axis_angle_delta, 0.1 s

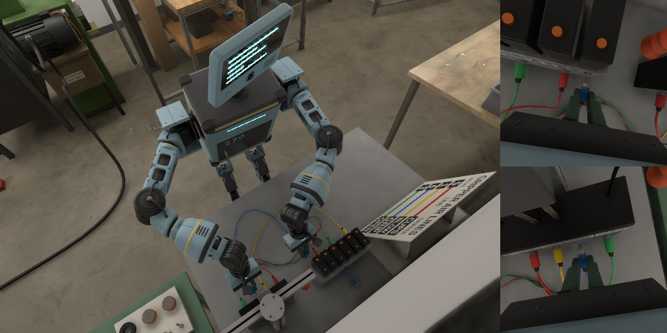R 639 -260 58, 35 3 -94, 9 -100 0, 14. L 619 -25 58, 34 3 -94, 9 -100 0, 14. Base. Camera 881 -268 1119, -55 19 -81, 45 89 -10

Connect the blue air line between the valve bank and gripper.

right position: 0.5 -0.2 -0.1; rotation: -0.35 0.94 0.00 1.0; gripper: 0.0
left position: 0.3 0.4 -0.1; rotation: -0.35 0.93 -0.04 0.5; gripper: 0.0
base: 0.0 0.0 0.0
